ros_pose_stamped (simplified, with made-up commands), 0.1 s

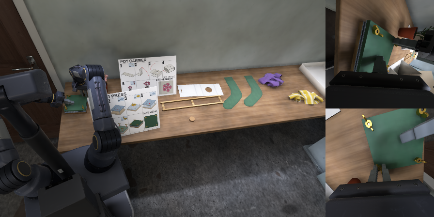R 612 -182 59, 0 0 -100, 46 89 0, 12. L 575 -87 57, -5 -76 -65, -4 -65 76, 0. Base. Camera -431 -160 1172, 50 -34 -79, -46 -88 9
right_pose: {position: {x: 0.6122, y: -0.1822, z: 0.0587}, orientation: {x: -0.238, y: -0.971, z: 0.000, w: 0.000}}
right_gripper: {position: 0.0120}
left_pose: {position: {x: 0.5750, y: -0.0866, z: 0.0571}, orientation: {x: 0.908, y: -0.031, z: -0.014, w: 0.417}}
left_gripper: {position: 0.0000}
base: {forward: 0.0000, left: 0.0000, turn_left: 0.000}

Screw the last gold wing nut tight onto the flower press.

right_pose: {position: {x: 0.6123, y: -0.1824, z: 0.0587}, orientation: {x: -0.464, y: -0.886, z: 0.001, w: 0.001}}
right_gripper: {position: 0.0003}
left_pose: {position: {x: 0.5748, y: -0.0862, z: 0.0535}, orientation: {x: 0.910, y: -0.030, z: -0.015, w: 0.414}}
base: {forward: 0.0000, left: -0.0002, turn_left: 0.000}
